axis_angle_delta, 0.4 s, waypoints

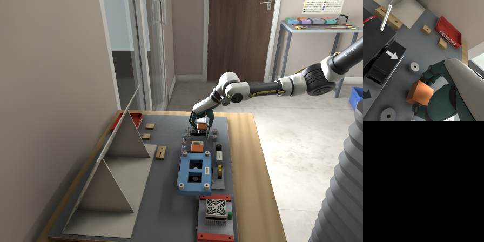R 454 -512 863, 0 0 -100, 95 -30 0, 34, tips 15 23 124, 23 71 125, 7 72 125, -10 43 56, -22 42 51. Base. Camera 703 396 1466, -15 -84 -52, -98 19 -2

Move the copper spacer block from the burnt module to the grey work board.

position: 0.0 0.0 -0.5; gripper: 1.9; thumb: 0.4 3.7 -1.4; index: -0.2 -2.0 -0.6; middle: -0.1 -1.9 -0.7; ring: 0.0 0.0 0.0; little: 0.1 -0.1 0.1
base: 0.0 0.0 0.0
